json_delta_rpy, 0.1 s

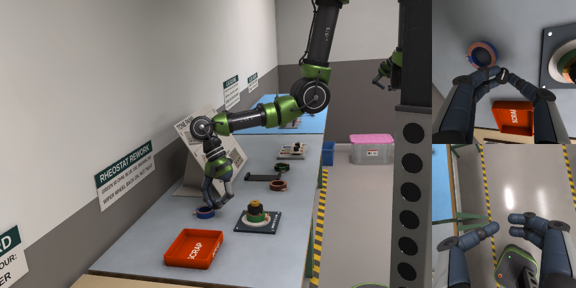R 342 -557 230, 31 -40 -86, -85 -52 -6, 13, tips 0 -16 130, 12 14 131, -12 14 130. L 268 573 58, 12 11 -99, -93 -33 -15, 10, tips 0 13 144, 12 -14 146, -12 -13 146. Base. Camera -645 1242 572, 77 -58 -28, -62 -78 -9

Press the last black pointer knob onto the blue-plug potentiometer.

{"left": {"position": {"x": 11.9, "y": -22.2, "z": 3.4}, "rotation": {"roll": 0.3, "pitch": -2.6, "yaw": 3.2}, "grip": 0.00}}
